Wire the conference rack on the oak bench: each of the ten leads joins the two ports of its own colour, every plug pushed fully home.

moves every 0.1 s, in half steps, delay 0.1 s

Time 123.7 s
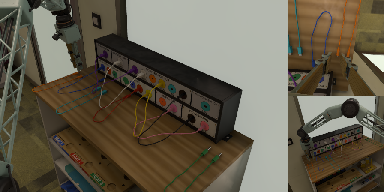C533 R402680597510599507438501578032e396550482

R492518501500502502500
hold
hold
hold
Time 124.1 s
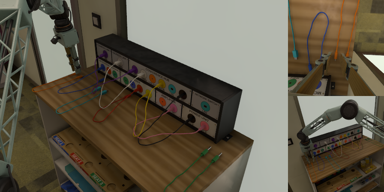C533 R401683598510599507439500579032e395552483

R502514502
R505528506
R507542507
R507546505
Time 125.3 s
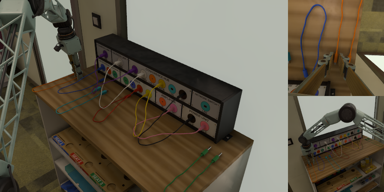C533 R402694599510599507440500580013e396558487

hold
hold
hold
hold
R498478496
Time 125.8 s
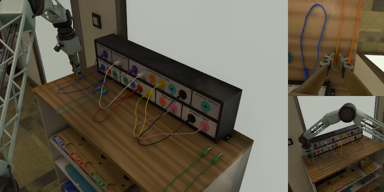C533 R402694599510599508440500580011e396557487

R495456488500498500500
R488438461
R484438433
R480452409498498500500
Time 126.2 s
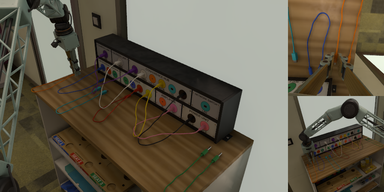C533 R400685593510599509439499579011e395550482

R478472398
R484492393
R494496390494498501500
R516500394
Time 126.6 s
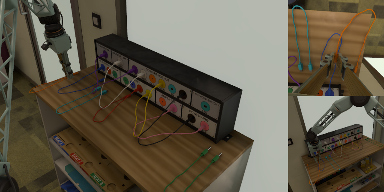C533 R396680571510599510438498578011e393532466

R539500396
R557500404494500501500
R566500410494498501500
R572500415
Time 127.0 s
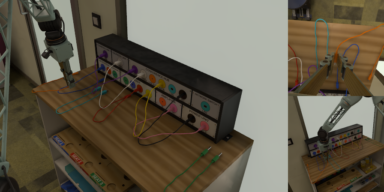C533 R405679549509599510437498577011e397519453

R577500417
R579500420496498498500
R579500420
R577500421
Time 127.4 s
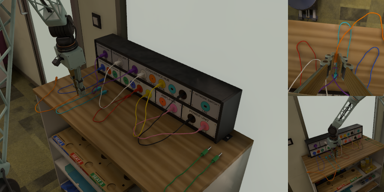C533 R422679530508599510435498576011e406512442

R579500420496500496500
R583498424
R588494432496498498500
R596484447
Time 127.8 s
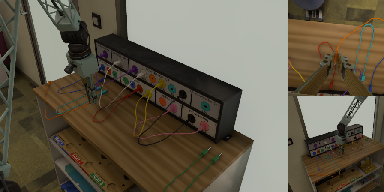C533 R439679513508599509435498576011e415506432

R601478465
R605470488498498496500
R605464510
R601462527
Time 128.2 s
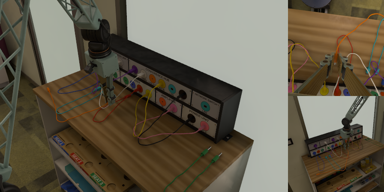C533 R461673507507599509433498574011e425503424

R598458539498498496500
R597456545
R597456547
R591462548
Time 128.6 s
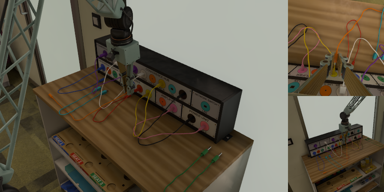C533 R482664515507599507432499574011e434506425

R585466546502498496500
R566480538
R543492528
R520500516
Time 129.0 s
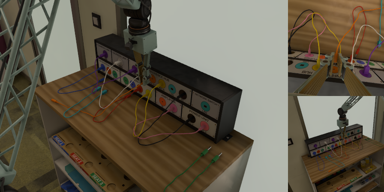C533 R498658523507599507432500573011e442511429

R507500507
hold
hold
R502502502
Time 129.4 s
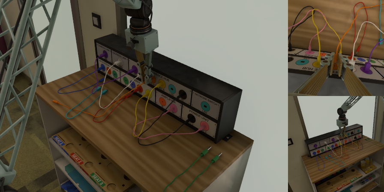C533 R500658525509599508432500573011e443512430

R504502504
R507500505
R509498507
R511500511502500498500
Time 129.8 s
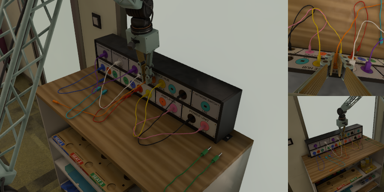C533 R501658525509599508432500573011e443512431

R515502515504500496500
R518500516
R522500520506500495500
R524500524
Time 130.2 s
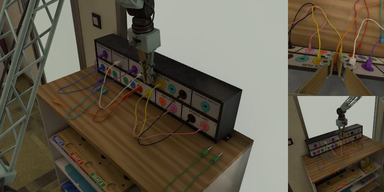C533 R502658527509599508432500573011e444513432

R529500527507500493500
R529500529
R522500522
R511500511506498495500
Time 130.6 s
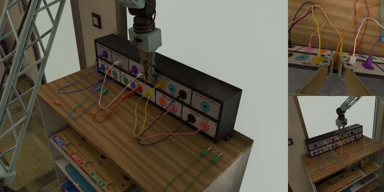C533 R503658528509599508432500573011e445514433

R498500500502498498500
R498500498
hold
R500500498500500500500
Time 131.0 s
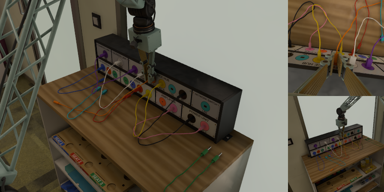C533 R503658528509599508432500573011e445514433

hold
hold
R500500498500500502511
hold
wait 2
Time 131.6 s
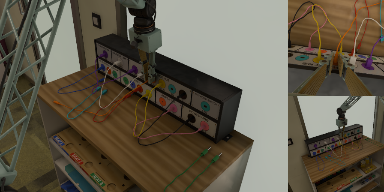C533 R503658527508599509431499573022e445513432

R500498500
R496482496500496500500
R491466493500492500509
R487458493500482500500
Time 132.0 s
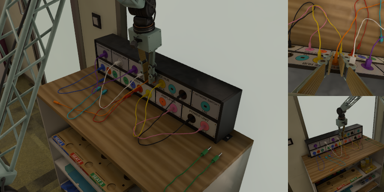C533 R503657527508599509431500572022e445513431

R480466498500472500500
R452482500498470500500
R426496503498470500500
R412504504500468500500
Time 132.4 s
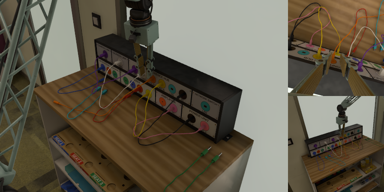C533 R497649526507599510419500558031e440509427

R414508502500466500500
R412512504500464502500
R414514504498464502500
R418518504498464502500
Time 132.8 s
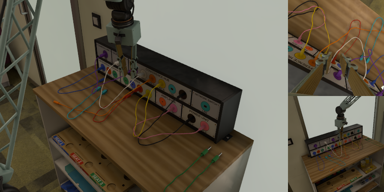C533 R477651527505599512406501535031e432506426

R416524506500464504500
R418526506500464504500
R418528504500464502500
R418530504500464502500
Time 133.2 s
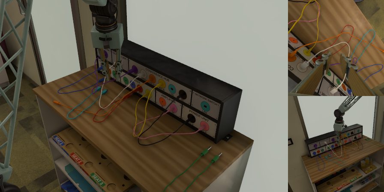C533 R459656528502599512400501508031e425505427

R418528506500466504500
R418528504498464504500
R418530504498464504500
R418530506500464504500
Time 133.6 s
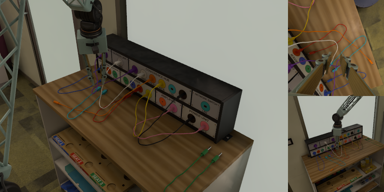C533 R441662529499599512402501481031e418505430

R418530506500464502500
R418528504500464502500
R418528506500466504500
R420528503500466504500
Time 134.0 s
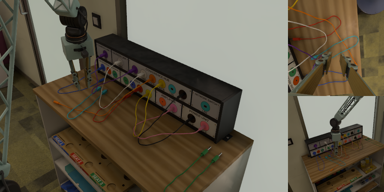C533 R422669531496599510411501454031e412507434

R418530504500464504500
R418530504500464502500
R418528506500464502500
R418530506500468504500
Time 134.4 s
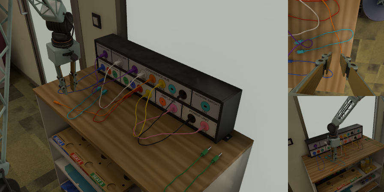C533 R405675532493599509427501432031e404510439

R426532505500472504500
R448528503500474504500
R472520503500478502500
R490510501500488504500
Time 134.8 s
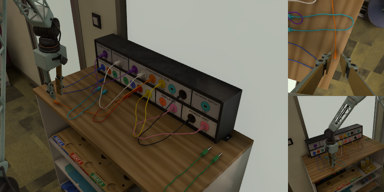C533 R389682533491599506444501417031e397513445

hold
hold
hold
R502514504
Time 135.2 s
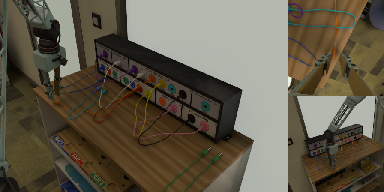C533 R387683533490599506449500414031e397514446

R503528506500502500500
R503542508
R503542506500502500500
R500536504
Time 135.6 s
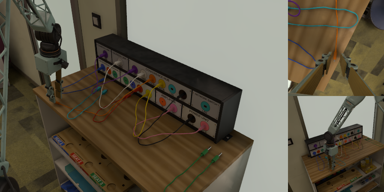C533 R388689534489599506448500414031e397517450

R500524504
hold
R500504500
R500504500502500500469
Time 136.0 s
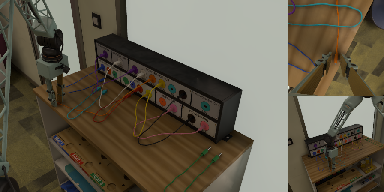C533 R388694535490599506448499415031e397520453

hold
R500502500
hold
hold
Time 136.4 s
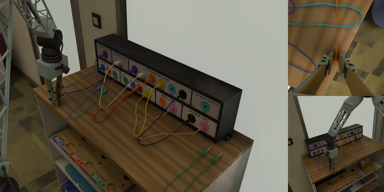C533 R388694535490599506448500415013e397520453

hold
hold
hold
R500480496500504500500
R499458486498510502500
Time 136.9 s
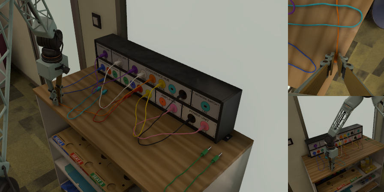C533 R388694535490599507448500415011e397520453

R500442462498518504500
R504440437499524508500
R508452411499528510500
R511472397497528508500
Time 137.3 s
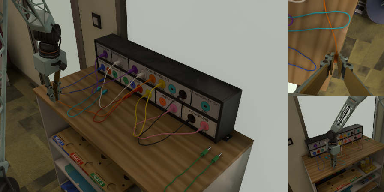C533 R388683527488599509437499422011e399511441

R514490394495530509500
R520496394493530509500
R537500400495528509500
R556502408495530509500
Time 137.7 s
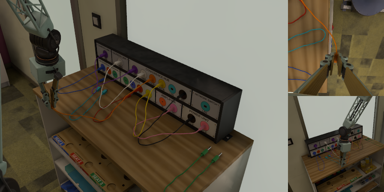C533 R392679504483598512421494439011e402501424

R573502419495530509500
R582500428495530509500
R591494445495530509500
R597490461495530507500
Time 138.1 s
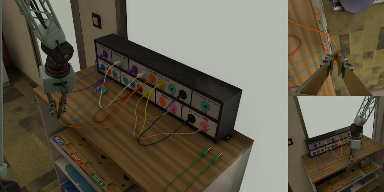C533 R406679486479596517410487459011e411496412

R603486480492530505500
R606480494494530505500
R607474508496528504500
R606470516496528504500
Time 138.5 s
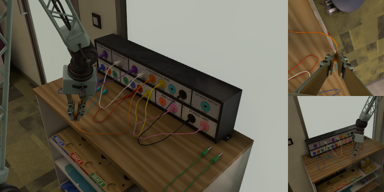C533 R428675480475595520404479481011e423495406

R607468524498528504500
R607468528498528504500
R605468528498528504500
R605468528498530504500
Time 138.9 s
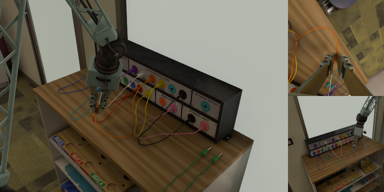C533 R451668484474594523404473501011e433496403

R605468528500530504500
R605468526500530504500
R605468526500530504500
R603468529501530506500
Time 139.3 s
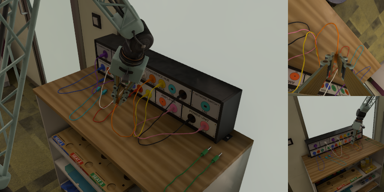C533 R474661490475593528408468523011e442498402

R605474528501528506500
R609480528500528504500
R609490528500528504500
R605500528502528504500
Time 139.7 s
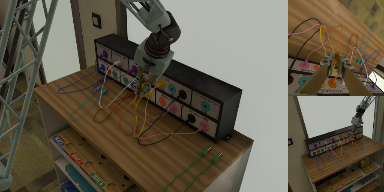C533 R497654495476592532417463542011e452502404

R587518524502528504500
R562538518503530506500
R524564522502528504500
R490588525500522502500
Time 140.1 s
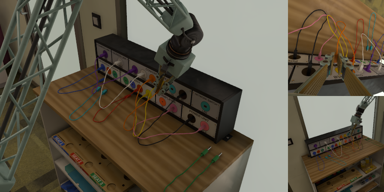C533 R515658500477590537430459558011e464509408

R473596531500514500500
R475590530
R489566529
R503538528
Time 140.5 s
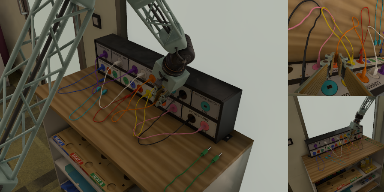C533 R512677506480590539438458566011e469516417

R506514518
hold
hold
hold
